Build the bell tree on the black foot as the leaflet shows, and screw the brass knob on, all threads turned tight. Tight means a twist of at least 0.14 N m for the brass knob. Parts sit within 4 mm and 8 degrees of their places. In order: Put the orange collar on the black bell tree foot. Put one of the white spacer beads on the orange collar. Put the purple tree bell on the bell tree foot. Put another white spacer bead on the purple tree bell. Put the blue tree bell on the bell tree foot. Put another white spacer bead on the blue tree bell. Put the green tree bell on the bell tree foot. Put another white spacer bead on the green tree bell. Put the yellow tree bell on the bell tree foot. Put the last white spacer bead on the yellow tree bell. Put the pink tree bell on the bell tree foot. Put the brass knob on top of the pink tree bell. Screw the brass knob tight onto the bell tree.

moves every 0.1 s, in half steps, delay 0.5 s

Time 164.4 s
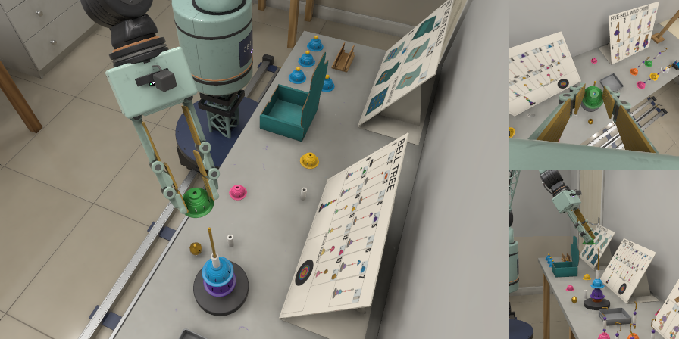C552 R471645349528580447412500453047e459514493

R517504470
R523504458
R526512453
R523524455
R513532473
R505536491
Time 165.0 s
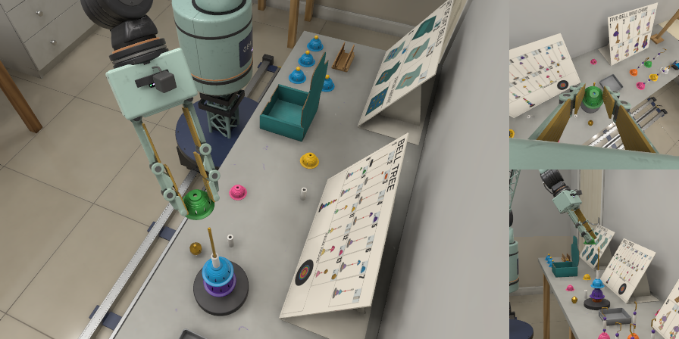C552 R473645347529580447412500453047e459516491

R500526500
R499518502
R500512500
R500512500
R500512500
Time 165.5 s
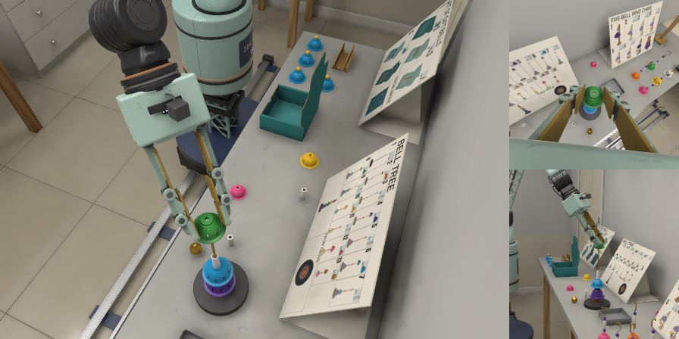C552 R478651337529580447412500453047e461522482

R500510500
R500506500
hold
hold
R500514500
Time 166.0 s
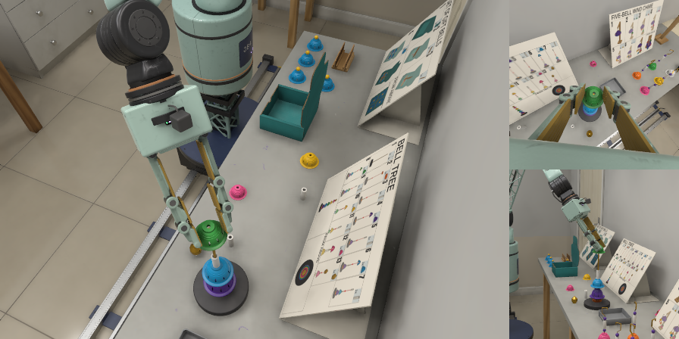C552 R477655337529580447412500453047e461524481

R500532500
R500562500
R500586500
R500596500
R500588500
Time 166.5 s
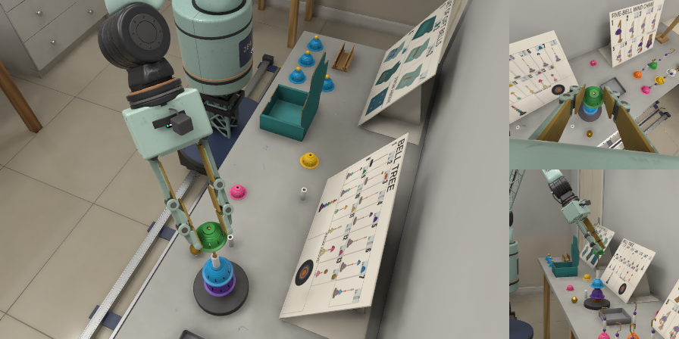C552 R477656337528580447412500453047e461524480

R499568502
R499548502
R499526502
R500514500
hold
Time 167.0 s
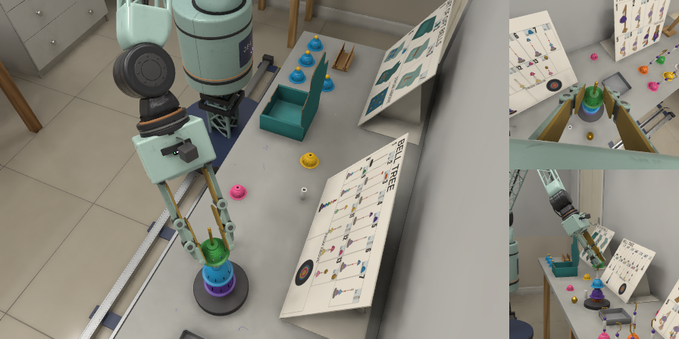C552 R478676337529580447412501453047e460533472

hold
hold
R500500500500500500520
hold
hold
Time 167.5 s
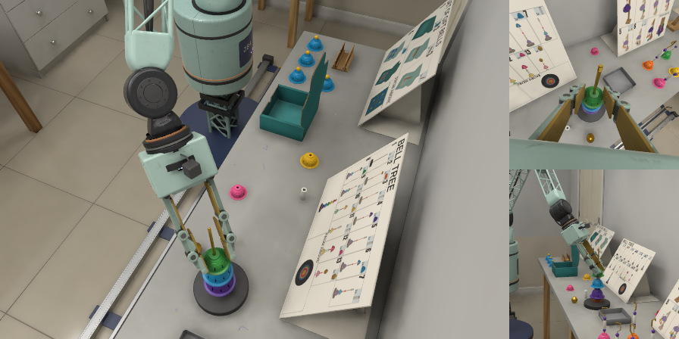C552 R477683337529580447412500453047e460536469

hold
R499498502
R496496511
R490490526
R484486553
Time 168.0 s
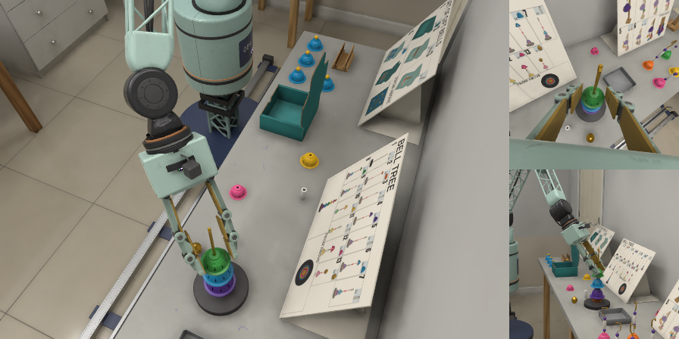C552 R477683337529580447412500453067e460536469

R487486577500498500500
R506498595500494500500
R533514601500490500500
R558532594503488499500
R572542584503488499500
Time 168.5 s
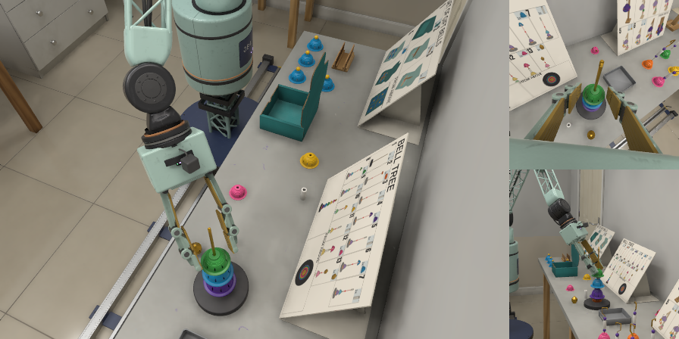C552 R476682342529580447412500453067e459532472

R582548575503486499500
R585550573503486499500
R585548573501486498500
R586548571501486498500
R585546570501486498500
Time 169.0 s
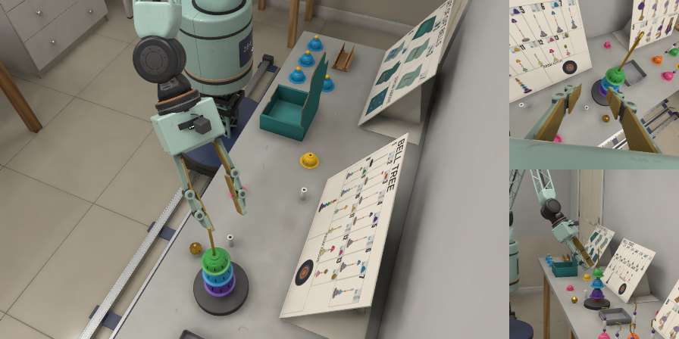C552 R485685365532579447415499447067e462524481

R583546569502488497500
R582546571502488497500
R579544567502486497500
R568540559501488498500
R556532547501490498500
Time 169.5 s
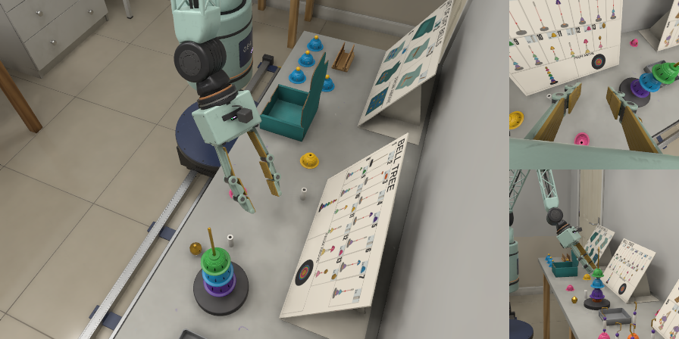C552 R506697383537578450421499439067e473526479

R541522534501492498500
R528516525
R516510516501496498500
R513508510
R506504506501498498500
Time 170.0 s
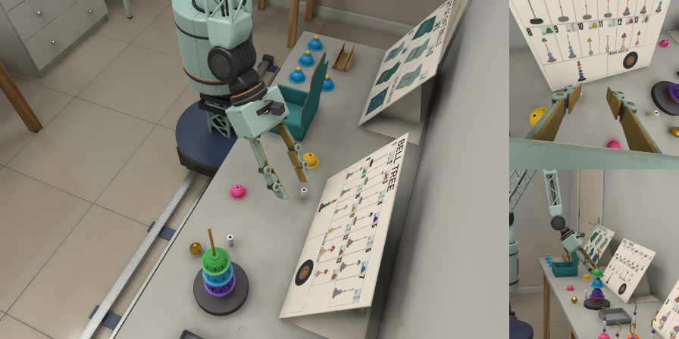C552 R525707399542578453427499432067e484530475

R504502505
hold
hold
hold
hold
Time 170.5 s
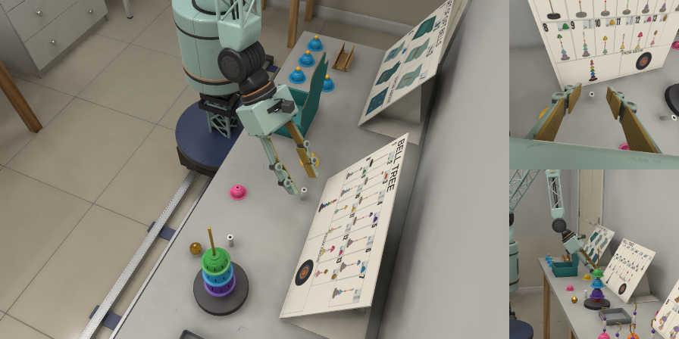C552 R529710403544577454428499430067e487531474

R505510496500500500462
R509520491
R511536488
R509542491
R506540494
R504528497
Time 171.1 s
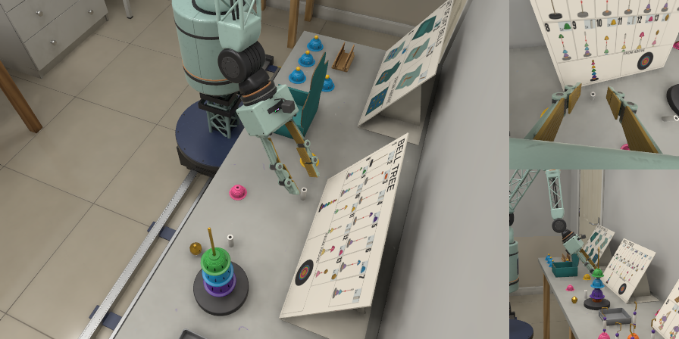C552 R530710403544577455429500430067e487532474

R500514500
R500508500
R500502500
hold
hold
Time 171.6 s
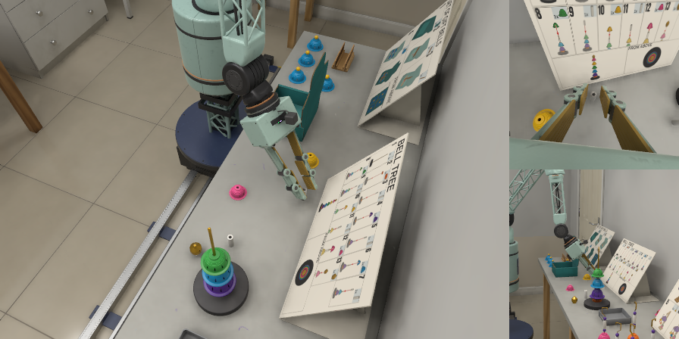C552 R532719401544577455429500430029e490539467

hold
R500500500500500500471
hold
hold
hold
hold
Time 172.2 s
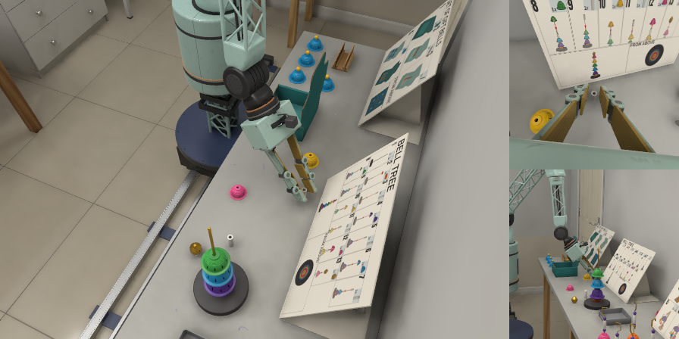C552 R532720401544577455429500430029e490540466

hold
R500494500
R500482500
R497460498
R490434492
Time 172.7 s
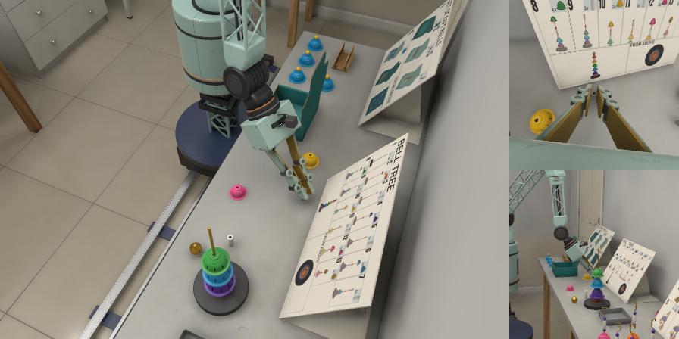C552 R532720401544577455429500430013e490540466

R480416482502502501500
R468406471502504501500
R456410460500506500500
R445414451500506500500
R440422444500508500500
R435428441500510500500
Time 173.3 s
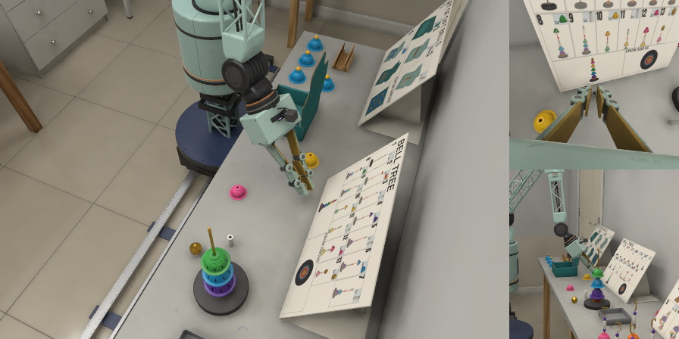C552 R531711400544577454428499430013e487531475

R433432440498510499500
R433432440498510499500
R433430440497510501500
R433430440497512501500
R436432439497512501500
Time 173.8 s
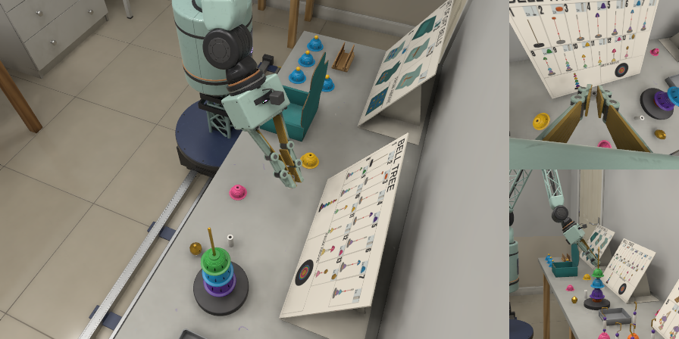C552 R518689388542578453425500434013e477519486

R434430438497512501500
R434430438499510502500
R433430440499510502500
R435432441497510501500
R436434442497512501500
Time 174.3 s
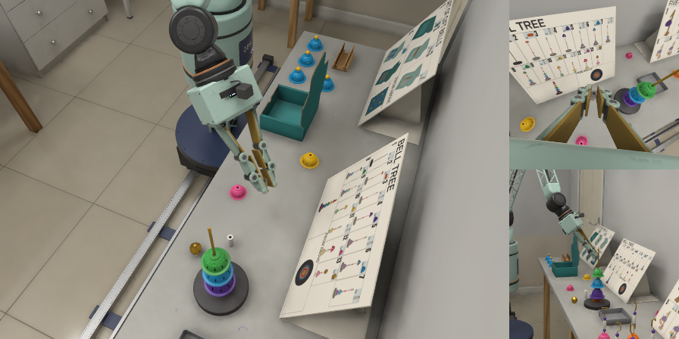C552 R500672374538577449419501441013e468515492

R443442446497510501500
R454450456497508501500
R464462466497506501500
R476474477496506500500
R485484485
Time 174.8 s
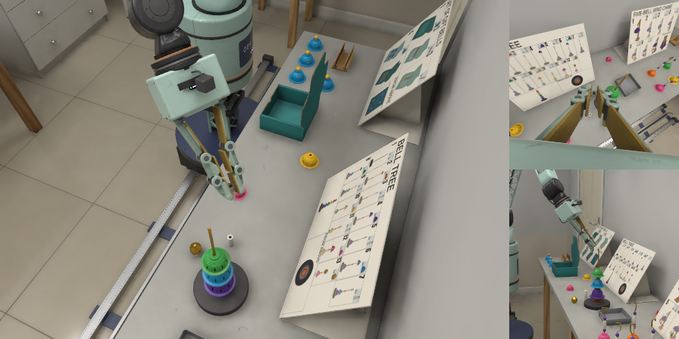C552 R483654358533578447415500448013e461513494

R491490491
R494492494500502500500
R496498495
R497498498
hold
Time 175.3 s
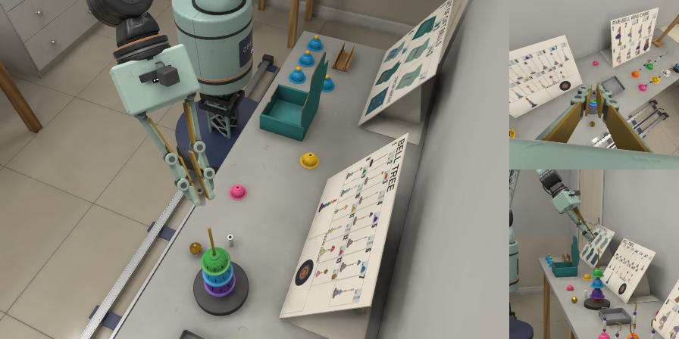C552 R473644349530578445412500452013e458513494

hold
hold
hold
R503500495
R508502486
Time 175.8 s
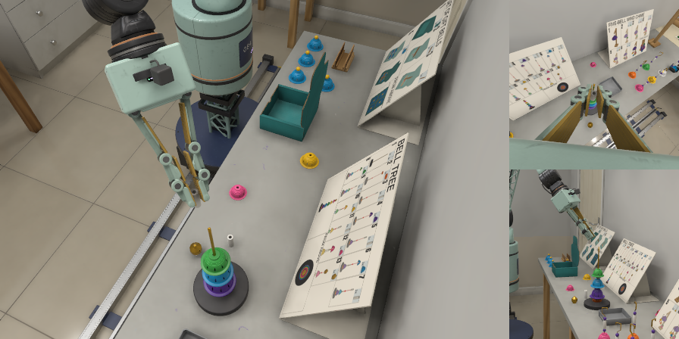C552 R472642348530577444412500453013e458513494

R515504474
R519504465
R520504463
R519502467
R515502474
R510502483
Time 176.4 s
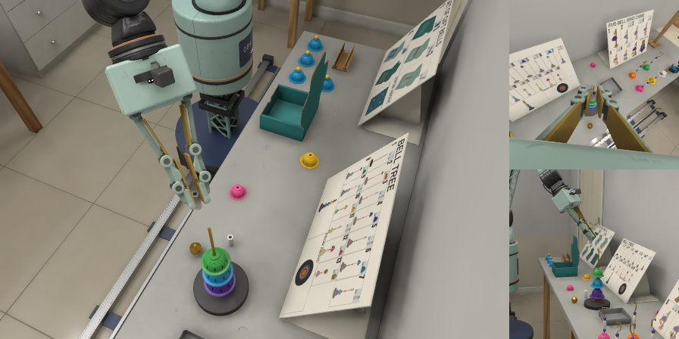C552 R473643346530578444412500453013e459515492

R506500490
R503500495
R502502497
R501506498
R500508500
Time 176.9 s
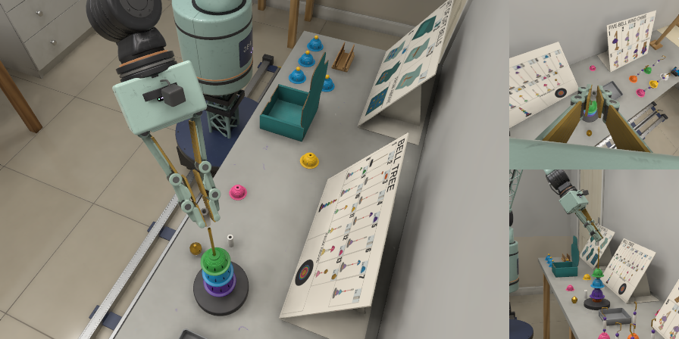C552 R477644338530578445412500453013e461519487

R500510500
R500510500
R500512500
hold
hold
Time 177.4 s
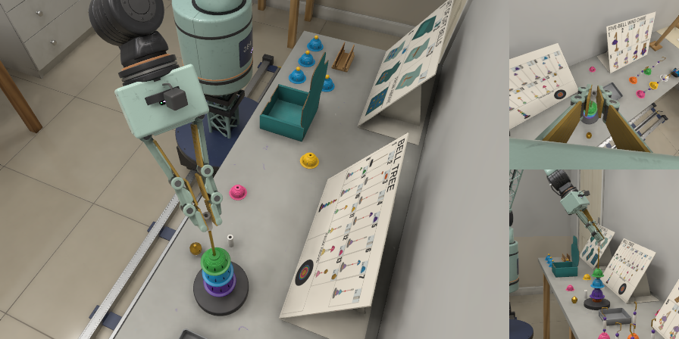C552 R478645337530577444412500453013e461520486

hold
R500514500
R500530500
R501560498
R500580500
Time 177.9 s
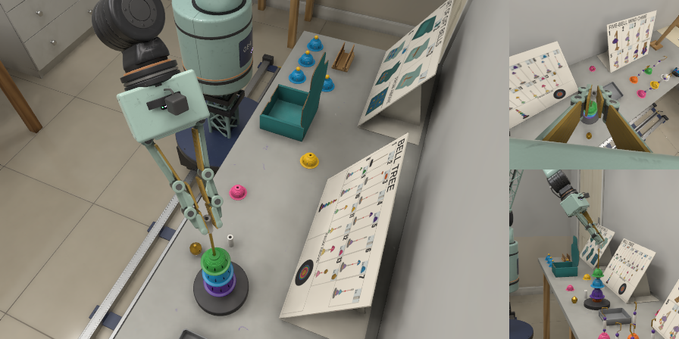C552 R478646337530577444412500453013e461520485

R500588500
R499582502
R499564502
R500546500
R500524500
R499514502
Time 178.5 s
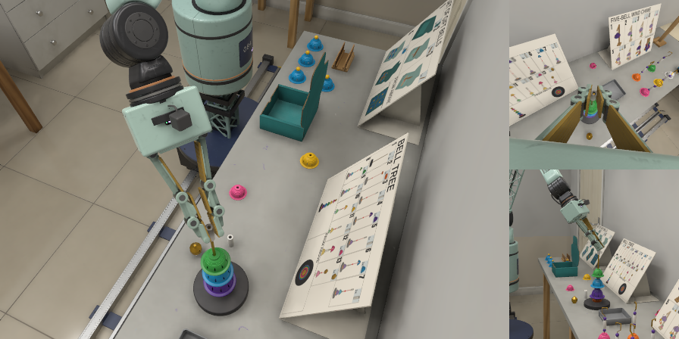C552 R478660337530577444412500453013e460526479

hold
hold
hold
hold
R500500500500500500540
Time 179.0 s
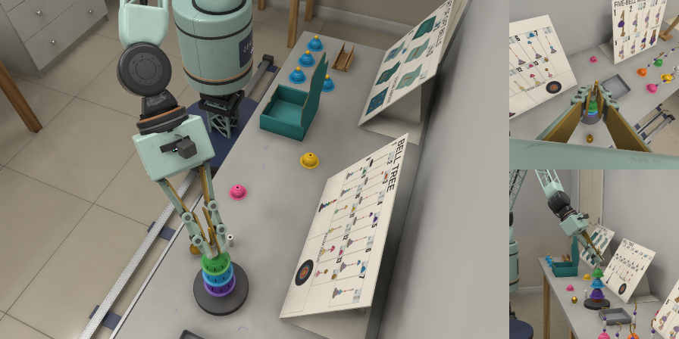C552 R478672337530577444412500453013e460530474

R500500500500500500540
R500500500500500500540
R500500500500500500537
hold
hold
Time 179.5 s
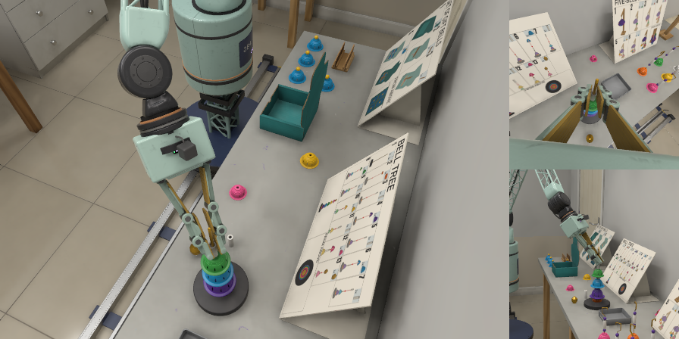C552 R477673337530577444412500453013e460530474

hold
hold
R497498505
R491494516
R485486540500498500500
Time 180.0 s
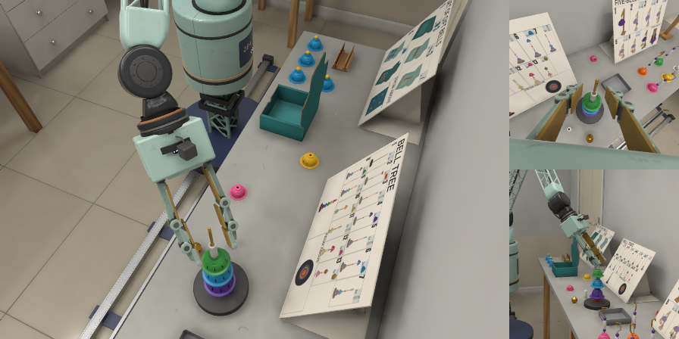C552 R477673337530577444412500453062e460530474

R476480567500492500500
R484484590500482500500
R507500602502466501500
R536520600503452499500
R554534587504444500500
R565542577504442500500
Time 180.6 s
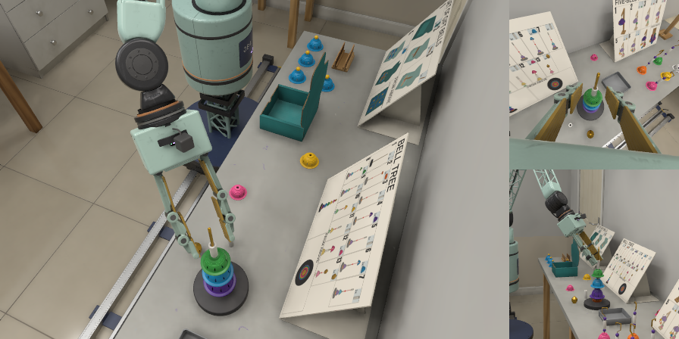C552 R475670345531577444413499452062e458526479

R569544573504440500500
R567542576505440498500
R568544575505438498500
R568544575505438498500
R567544574504440497500
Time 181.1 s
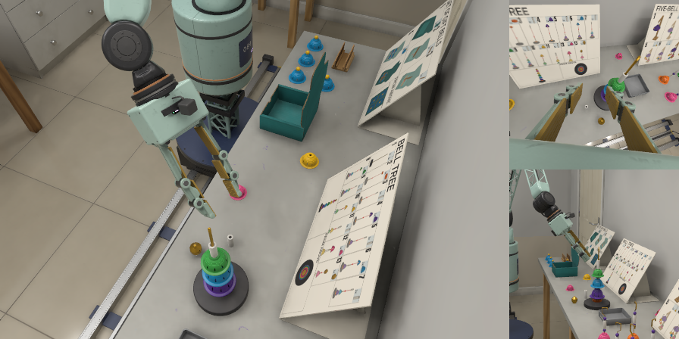C552 R483675368547577458437497423062e454523483

R567544576504440497500
R567542576503440499500
R567544574504440500500
R566542575504440500500
R566544575504440500500
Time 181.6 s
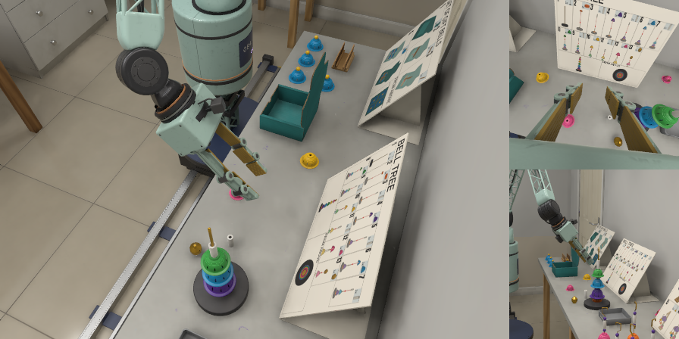C552 R500685387561578487482498402062e457530475

R567542576503440499500
R566544575502442501500
R565542573502442501500
R561540571503446502500
R553536561503452502500
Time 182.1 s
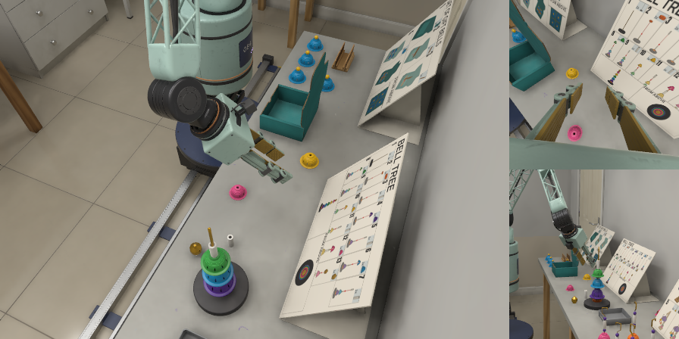C552 R517696406559579519533498405062e468539465

R543528549502462501500
R531520535500472500500
R520512525502480501500
R512508516502488501500
R509506509501494498500
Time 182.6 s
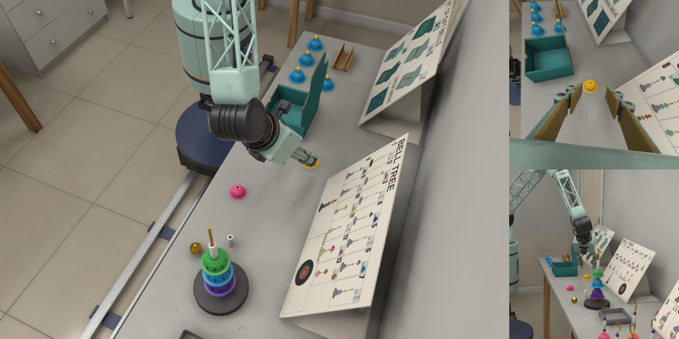C552 R533706424542579545573500431062e487548460

R504502505501496498500
R503502502
hold
hold
hold
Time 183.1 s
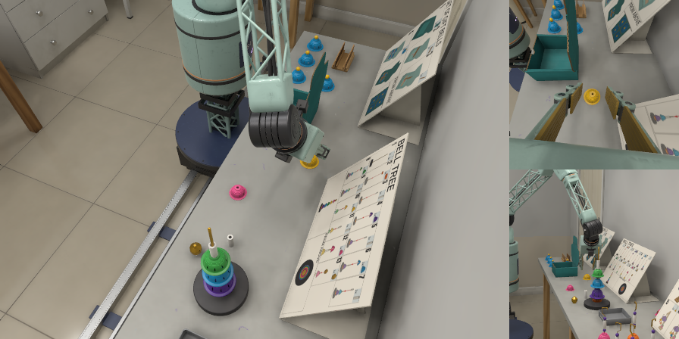C552 R538709430534579551583500444062e495551459

R503510504
R504524509
R508544514
R507554516
R506550510
R502536505
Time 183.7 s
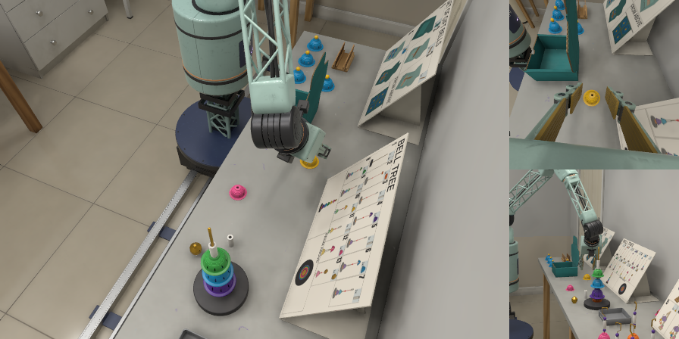C552 R539710430534578552584500445062e495551458

R500520500
R500512500
hold
hold
R500500500499500502466
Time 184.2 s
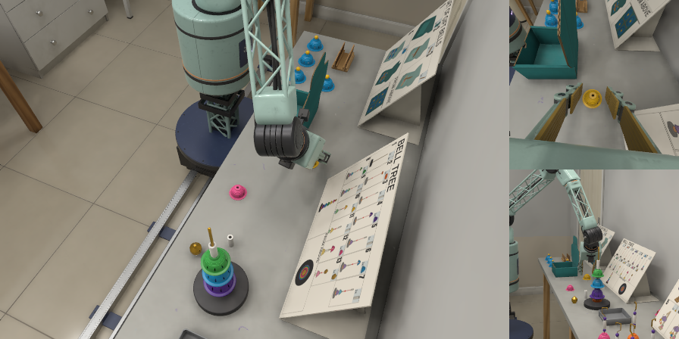C552 R540721433534578552584500445062e498558454

hold
hold
hold
hold
hold
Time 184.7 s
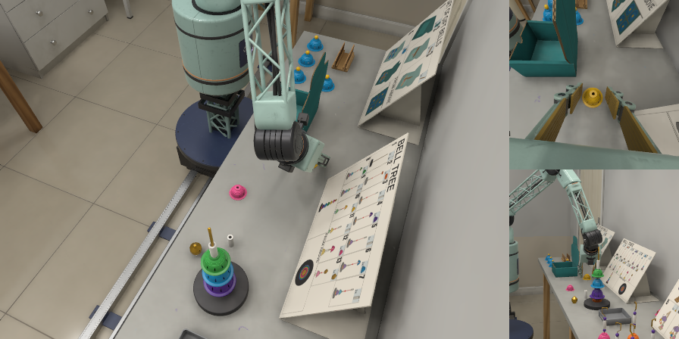C552 R540723433534578552584500445062e498559454

R498498499
R495490493
R490476485
R481454469500502500500
R470434456500504500500
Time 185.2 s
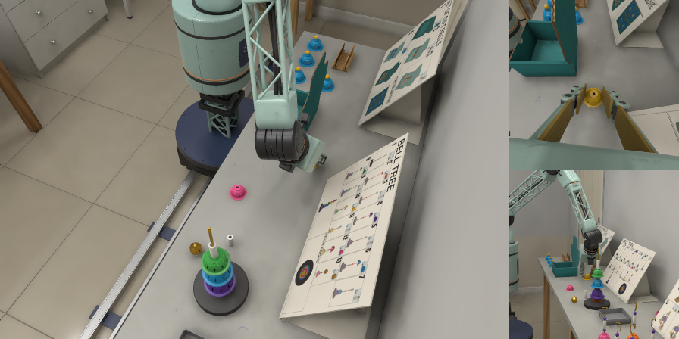C552 R540723433533579552584501445042e498559454

R461420442501510498500
R455416436501516498500
R451422432501528498500
R448426430501538498500
R445436430501548498500
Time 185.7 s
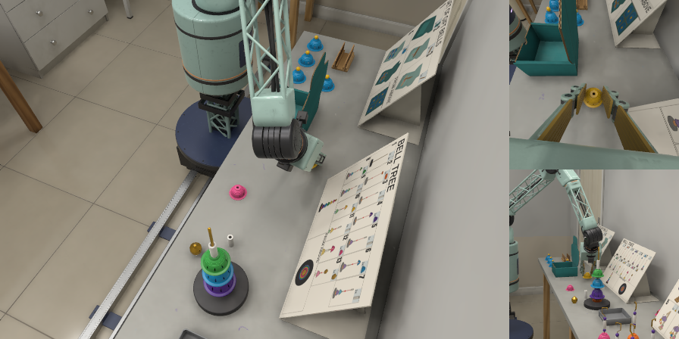C552 R537716428534579551583501445042e494555456

R444442432501554498500
R444446432498556499500
R444446432498558499500
R444444432498558499500
R444446432498556499500
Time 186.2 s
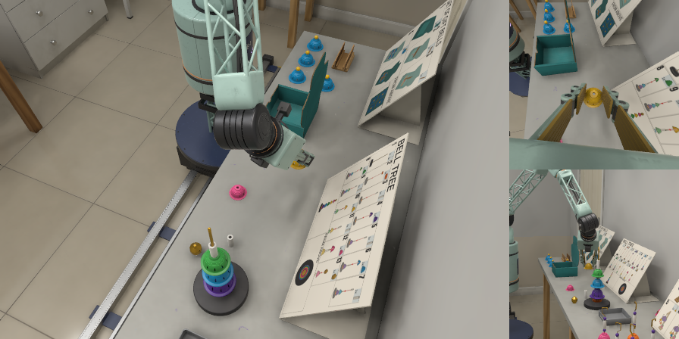C552 R525696412544579542569500427042e478546460

R444446432499556502500
R445446430499558502500
R444444432497558501500
R444444432497556501500
R443446434496556503500
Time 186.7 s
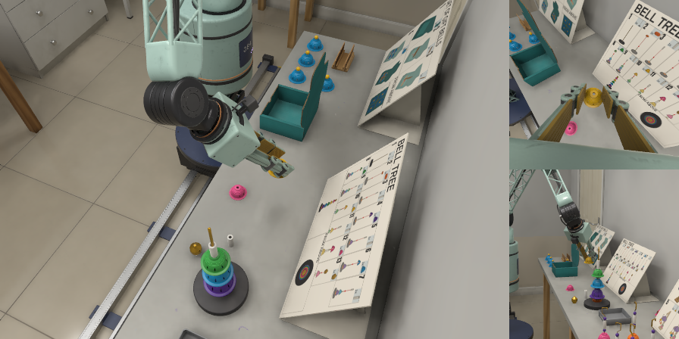C552 R511682395560578517526501403042e463535469

R444446432498558503500
R444446432498558503500
R444444432496558503500
R447446431496558503500
R446446436496556503500
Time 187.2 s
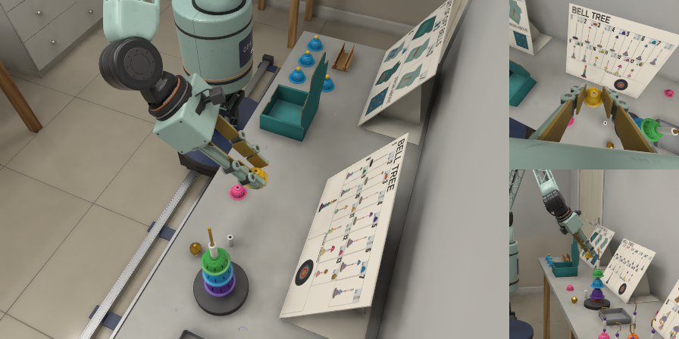C552 R496668377561578487477501403042e455525480

R452452439498552503500
R459458450498544503500
R471470461498534503500
R480478470496524503500
R487486482496516503500
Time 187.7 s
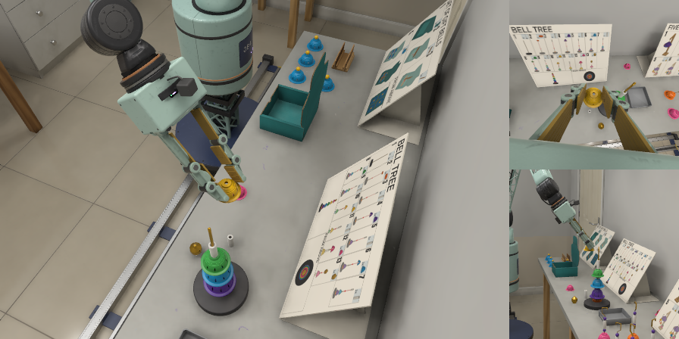C552 R481654360547579460433502426042e455518489

R492490489499510502500
R497494494499506502500
R497498496499504502500
hold
hold
